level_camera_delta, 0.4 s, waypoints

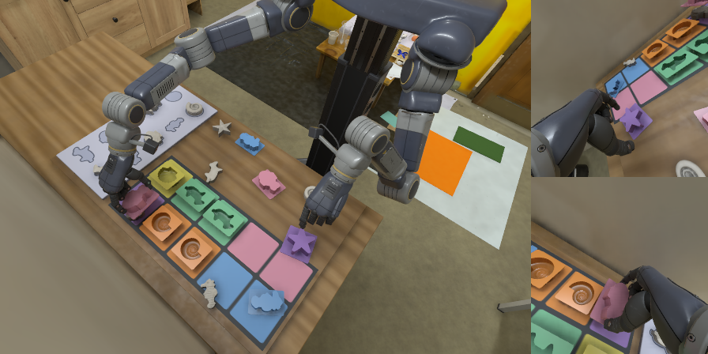R -301 685 357, 19 98 -5, -59 7 -81, 49, tips 15 3 125, 15 90 126, 6 44 63, -10 41 57, -22 41 51. L 158 649 308, 1 100 0, 61 0 79, 45, tips 15 -5 124, 15 -88 126, 6 -43 74, -10 -41 66, -21 -39 59. Base. Camera 783, 5 84 53, 100 -6 0

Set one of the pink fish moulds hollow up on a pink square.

R542485496491509466485t501514500i500486500m500501499r499501499l500500500 L500500500501500501505t500505500i500495500m500500500r500500500l499500500
